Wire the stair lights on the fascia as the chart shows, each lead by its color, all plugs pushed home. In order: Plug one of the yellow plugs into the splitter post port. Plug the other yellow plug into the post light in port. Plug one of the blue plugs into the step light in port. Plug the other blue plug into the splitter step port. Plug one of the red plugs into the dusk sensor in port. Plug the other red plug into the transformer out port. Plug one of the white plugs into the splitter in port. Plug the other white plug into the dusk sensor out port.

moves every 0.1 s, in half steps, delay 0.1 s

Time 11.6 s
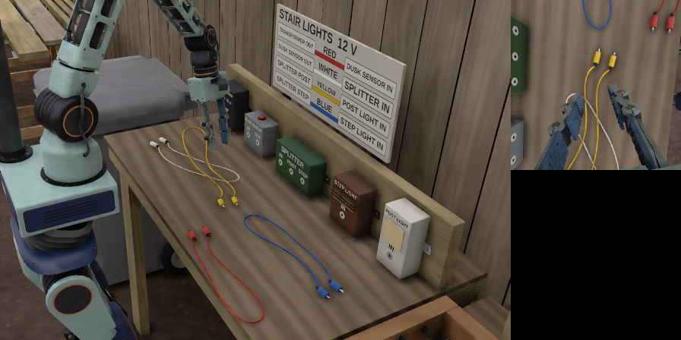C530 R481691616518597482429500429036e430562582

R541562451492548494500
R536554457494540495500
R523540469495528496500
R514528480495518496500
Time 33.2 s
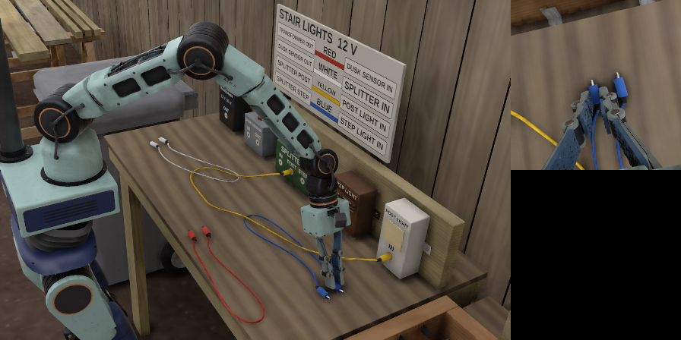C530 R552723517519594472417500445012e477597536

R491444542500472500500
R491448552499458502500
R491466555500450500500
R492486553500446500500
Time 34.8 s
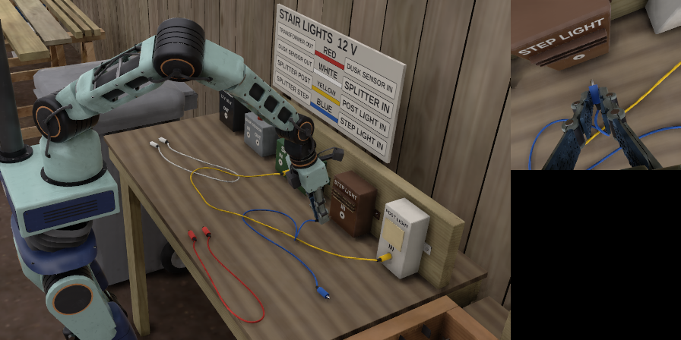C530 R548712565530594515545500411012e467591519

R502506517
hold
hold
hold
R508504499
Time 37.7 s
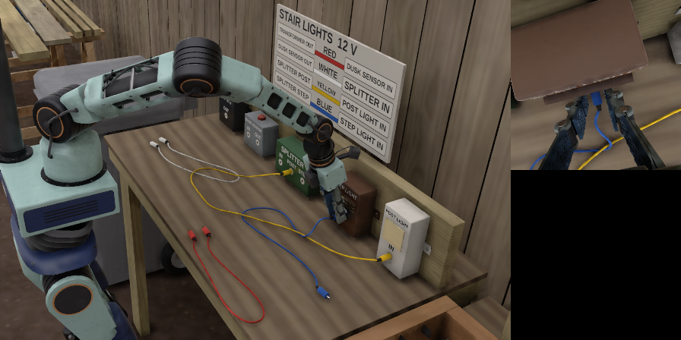C530 R559715571530594516548500413028e475601523

R474460481502502501500
R468450461502514501500e459452477
R466454441500530500500e453442485
R475472430500544500500e462444505
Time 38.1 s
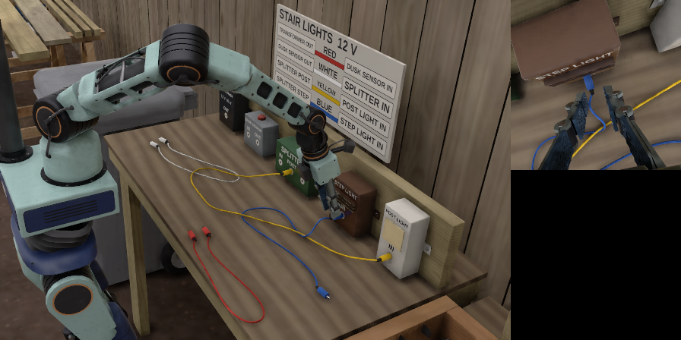C530 R553706565531594514541500409028e470594520

R486490426502554501500e475456521
R491502426500556503500e484468529
R491506423499558502500e490476531
R491506423499558502500
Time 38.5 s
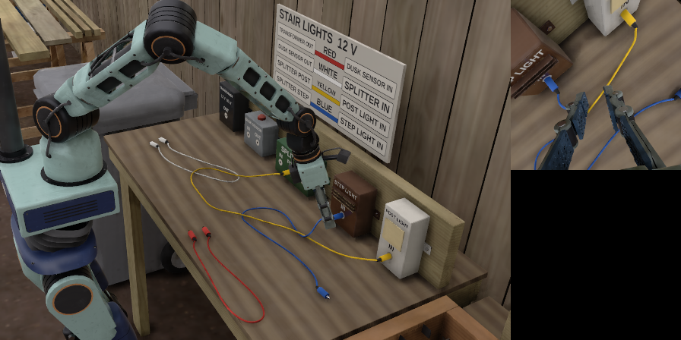C530 R550704548534594502502501400028e463584523

R490508424499558502500
R490512424499558502500
R491512423499558502500
R489514421497558500500
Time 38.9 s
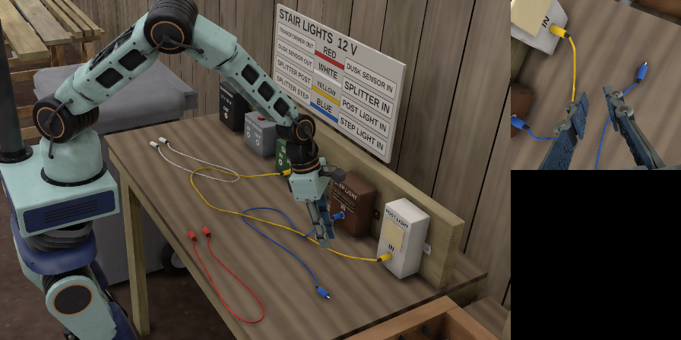C530 R547706531531594487459501409028e463581529

R488514423497556500500
R491514433500550500500
R493512442500544500500e514516496
R493510458499532502500
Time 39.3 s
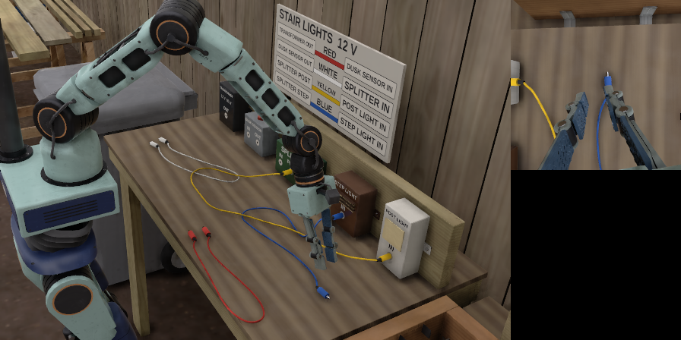C530 R545709516523594476426501433028e466583532

R496506473497520500500
R499502489
R500500497500502500500
hold
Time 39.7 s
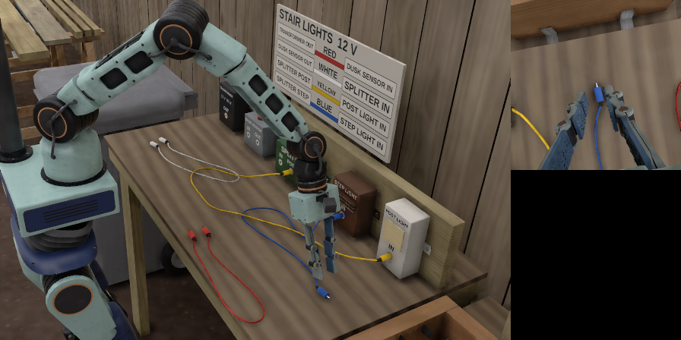C530 R545710511519594472418500443028e467585531

hold
R499520502
R497542500
R499554502497500500500
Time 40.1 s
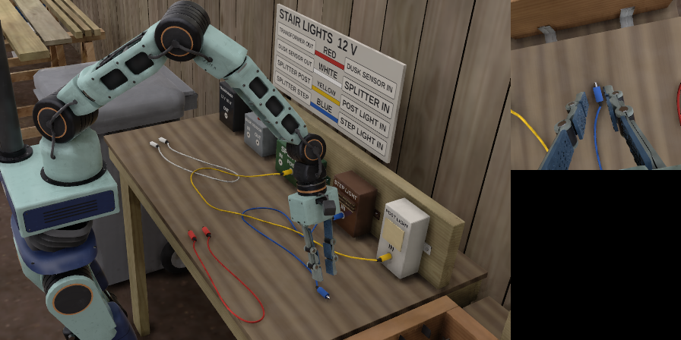C530 R544713511519594473418500443028e468586531

R497556503
R499540504
R497524500
hold
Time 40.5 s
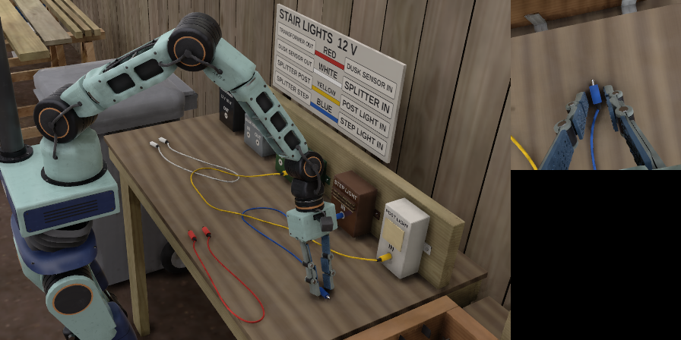C530 R544723511519594471418499443028e473592534

hold
hold
R500500500
R500500500500500500472
hold
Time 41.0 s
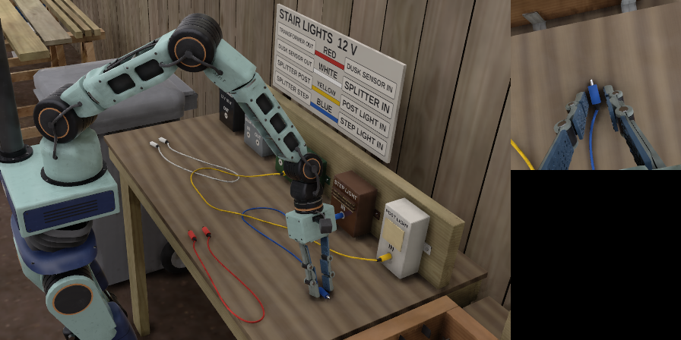C530 R544724511519594471418500443028e474592534

hold
hold
hold
hold
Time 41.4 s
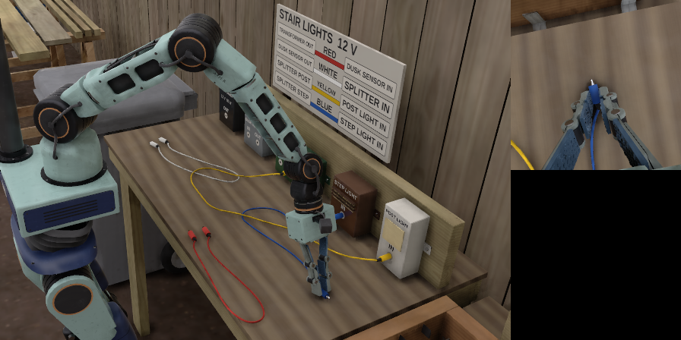C530 R544724511519594471418499443013e474592534

hold
hold
R498482512501496498500
R494460526501488498500
R487446551500478500500e466454503
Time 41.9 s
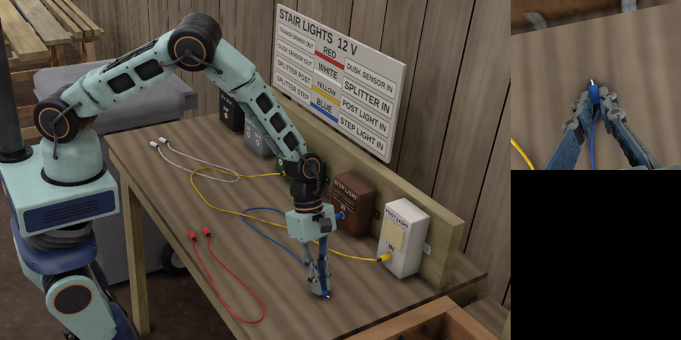C530 R544722512520594472418500442012e473591534

R480448574502468501500e463450511
R477464595502458501500e468456523
R475484609500452500500e474468528
R474494611500450500500
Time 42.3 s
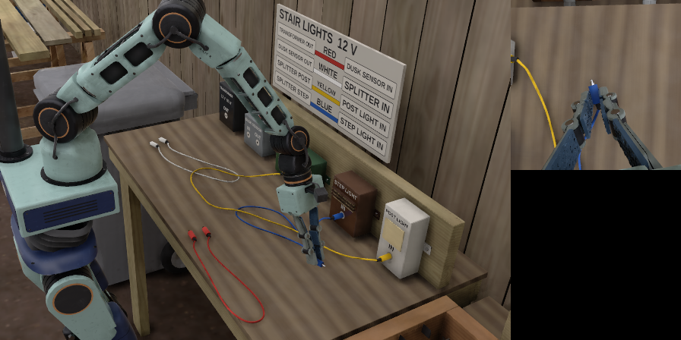C530 R540712527526594478435501424012e465580538

R474494611500450500500
R472494609502452501500
R474496611502452501500
R474496611500450500500
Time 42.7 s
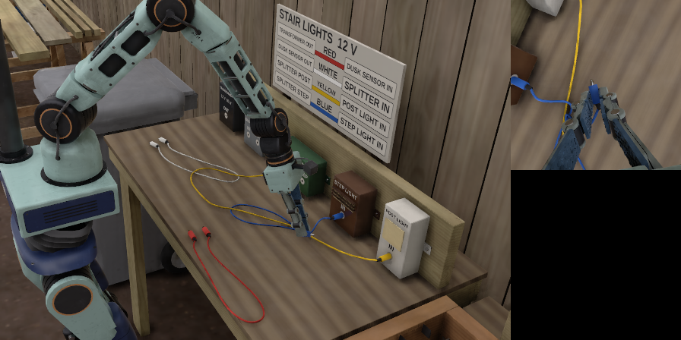C530 R534711552533594489467500406012e461576545

R474496611500450500500e495494512
R472496609502450501500
R474496611502450501500
R475502612503452500500
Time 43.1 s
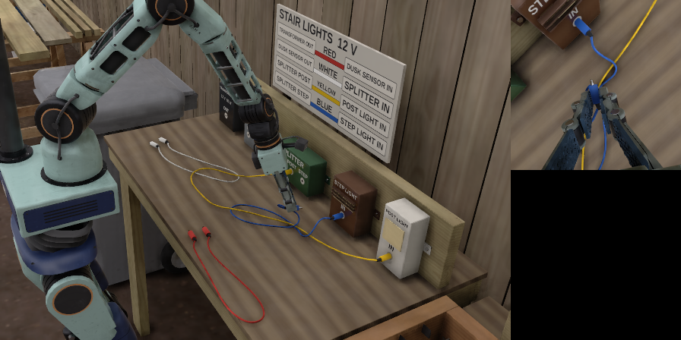C530 R528710576535594501505500400012e460574549

R482508610501454498500
R490512600501460498500
R497514583502468501500e532530503
R499514561502476501500e528528497
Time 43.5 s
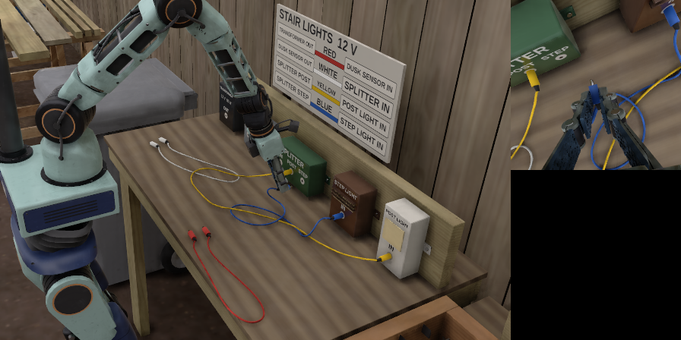C530 R524711599533594513539499408012e463577553

R504510537501486498500e518520500
R500504518501494498500e507508501
R501500506e502502501
hold
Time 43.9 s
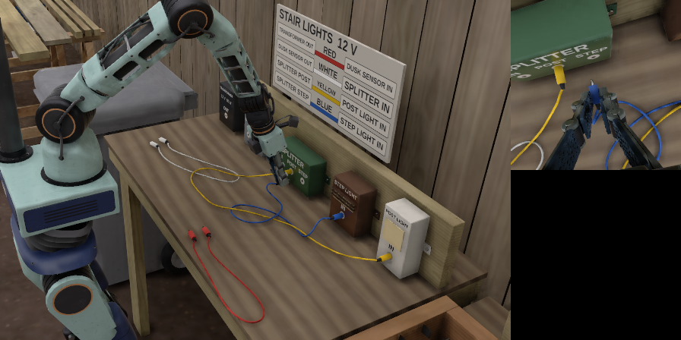C530 R525713609530594517550500413012e468582553

hold
R510504498
R521506497502502501500
R530508499500504503500
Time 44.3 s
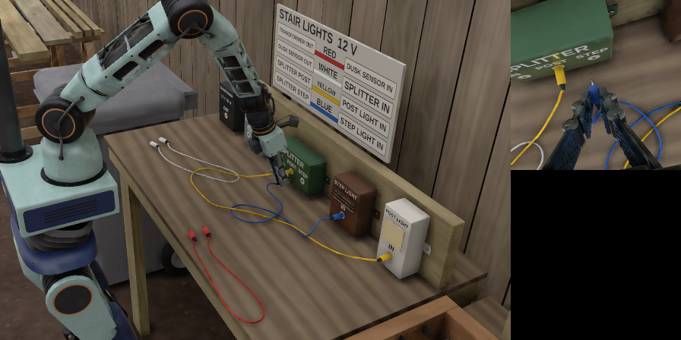C530 R525713609531594517550500413012e468582553

R532506503
R526504506
R521500509
R516498508
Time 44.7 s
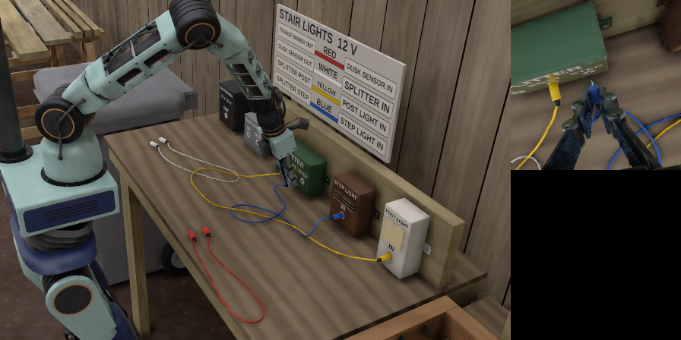C530 R532715609529594517548501412012e472587551

R515498510
R515498510
R518498510
R518498510
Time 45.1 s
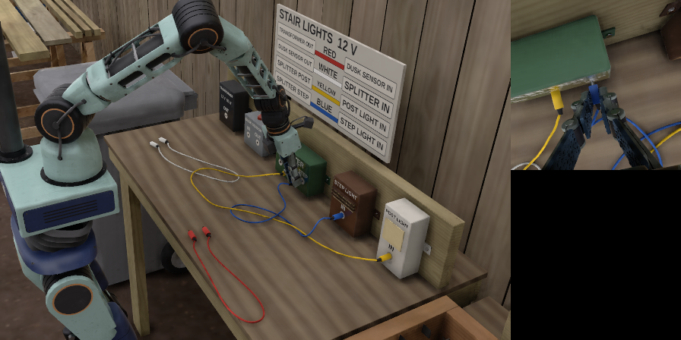C530 R534715611529594516548500412012e474589551

R521498509501500496500
R522498511
R520498511
hold
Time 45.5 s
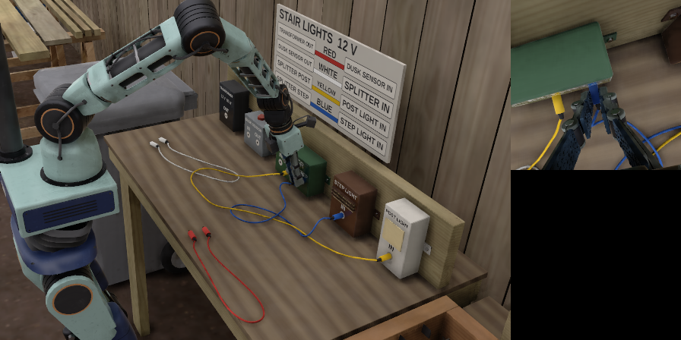C530 R536715612528595516548500412012e474590552

hold
R509498505
R503500500504500495515
R500500500
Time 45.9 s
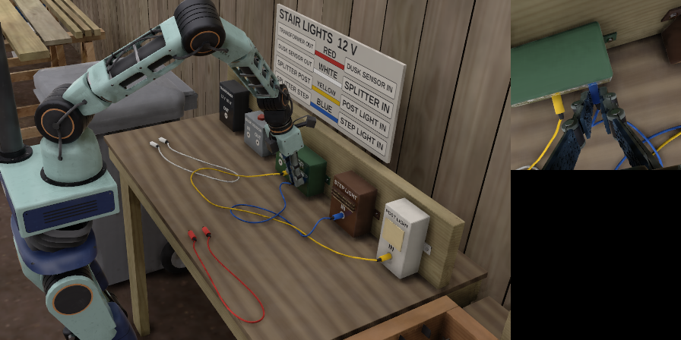C530 R536715612529594516548500412012e474590552

hold
hold
hold
hold
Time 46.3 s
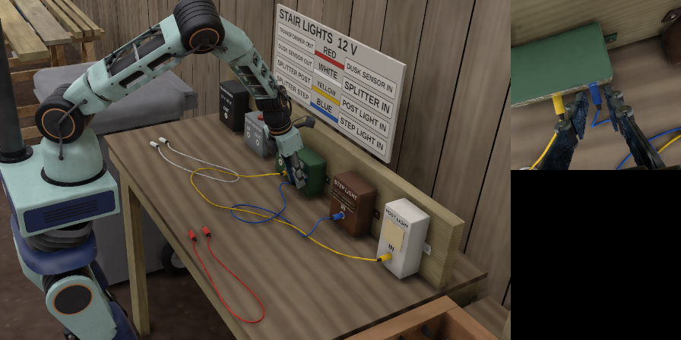C530 R536715612530594517548500412028e474589552

R488482493
R474464484
R454452470500490500500
R441452459500476500500
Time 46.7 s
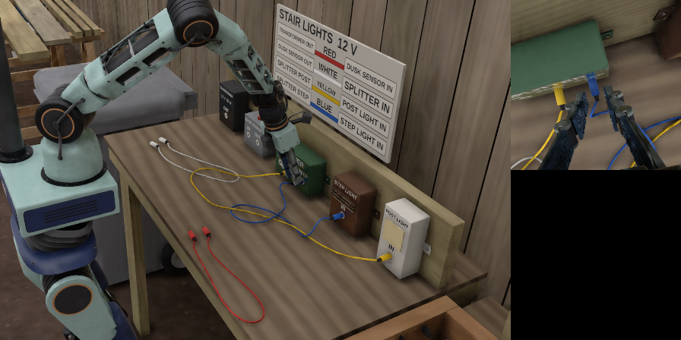C530 R532710609530594517549500413028e471585551

R437468448500462500500e466476410
R438486446499450502500
R439498445499446502500
R438500446502446501500
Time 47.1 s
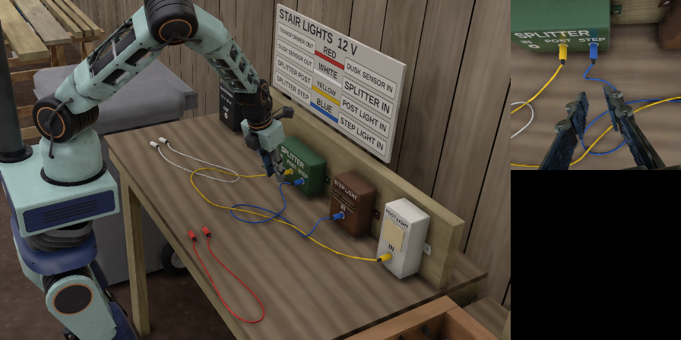C530 R518704598524594525573499432028e462579534

R438502446502446501500
R439504445500446500500
R438508446500446500500e470552392
R438508446502448501500
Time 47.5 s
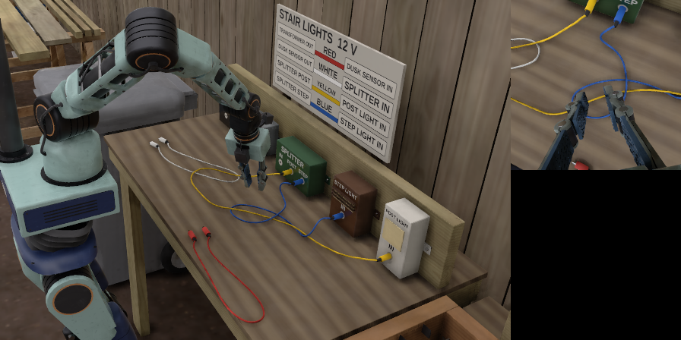C530 R504705586512594532594499466028e456584511

R438510444502446501500
R436512445500446500500
R438514446500446500500
R439514448500448500500
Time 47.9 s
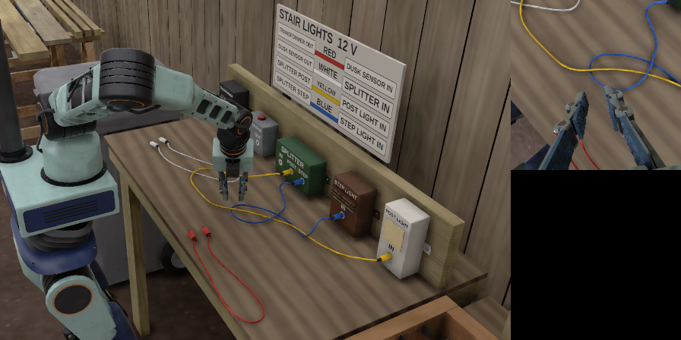C530 R490707574498594534600499507028e448595491

R444512451499452502500e469538456
R453510459497460500500e475530467
R466508469497470500500e484518479
R478506479499480502500e490510490
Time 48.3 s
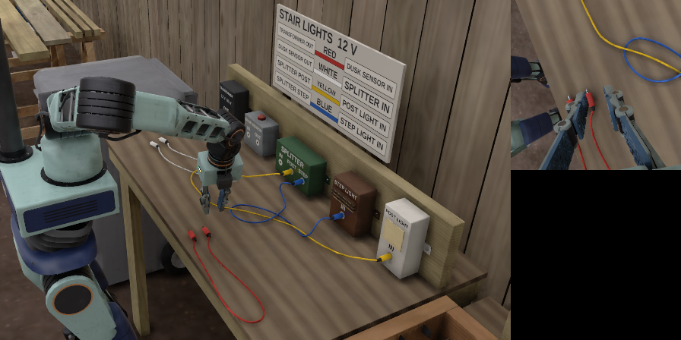C530 R478709564487594532592499539028e440603481

R489504491
hold
R500500500500500500500
hold
R500504500
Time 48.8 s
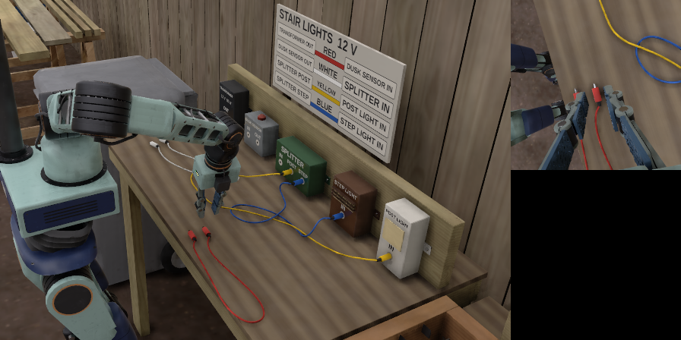C530 R476710563485594531589500545028e439604480

R499522502
R498544499500498500500
R498560496
R497564497500498500500
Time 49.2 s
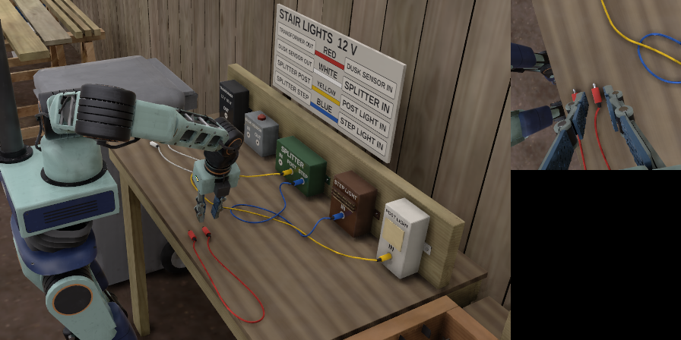C530 R476715562484594531589500545028e441607480

R498548499
R498526499e510518498
R498510499
hold
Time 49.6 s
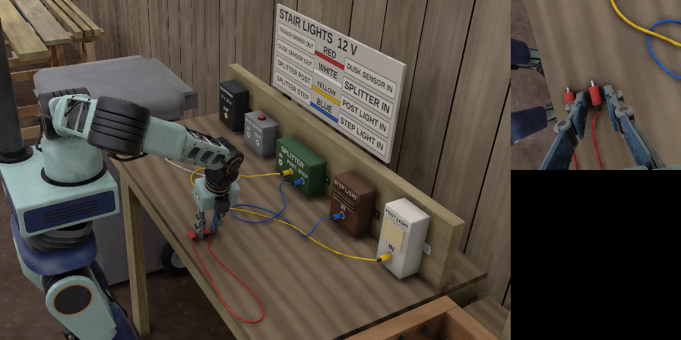C530 R476725562484594531589500546028e445613480

hold
R500500500500500500472
hold
hold
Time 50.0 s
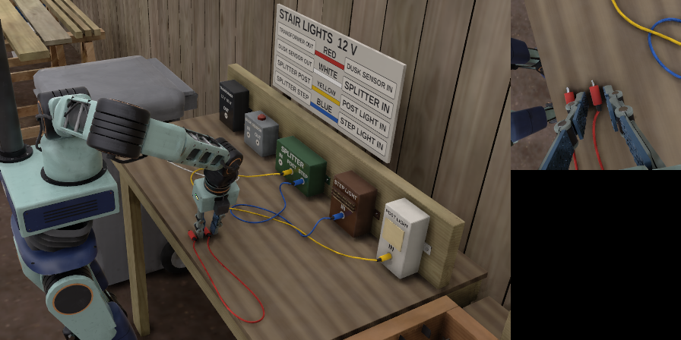C530 R475725562484594531589500546024e445613479

hold
R500500500
hold
hold
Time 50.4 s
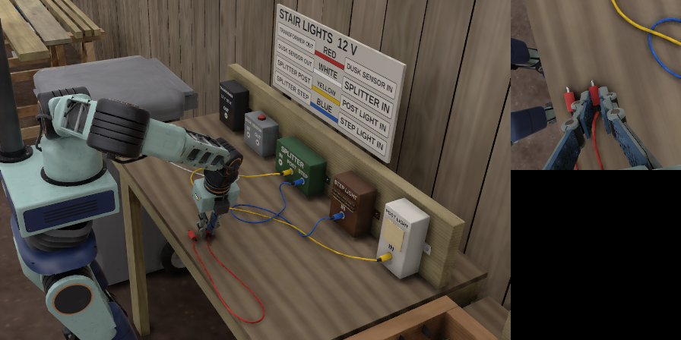C530 R475725562484594531589500546012e445613479

hold
R501480511500504500500
R501460530500512500500
R503448557498522499500
R505448582500530500500
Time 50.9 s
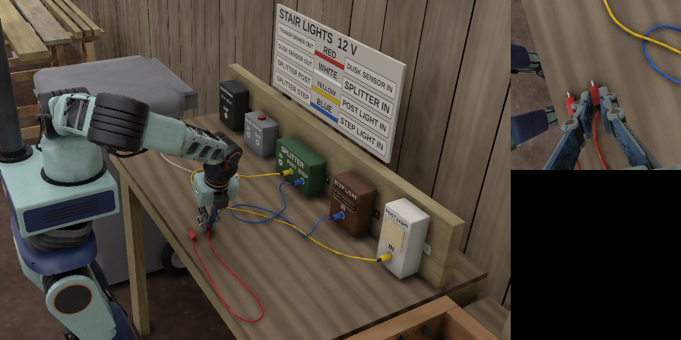C530 R476721565486594531591500542012e445609481

R507464602502538501500e546448566
R507484614502542501500e561450589
R506494619502544501500
R506494622502544501500
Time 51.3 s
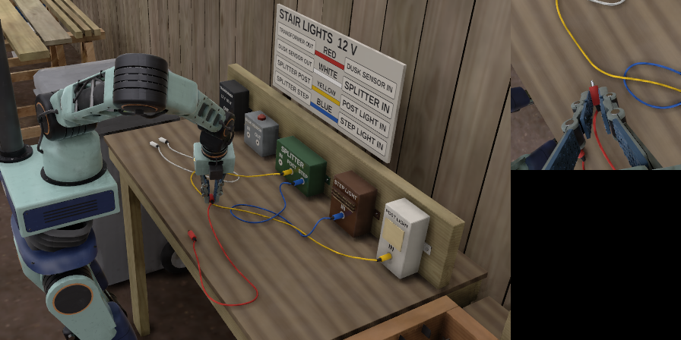C530 R477713586495594533599500516012e455596497

R507494617502544501500
R507494617502544501500e525442658
R506494616502544501500e514458654
R507494617500546500500e507474643
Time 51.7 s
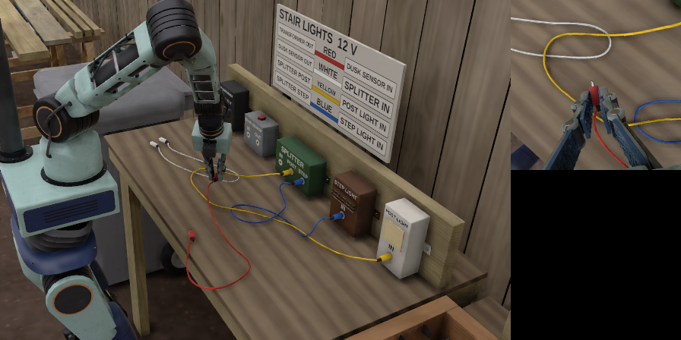C530 R479712612506594533598500483012e465583530

R507494617500546500500e508496626
R509494616501546498500e510512611
R510496617501546498500e509522606
R511496615500544500500
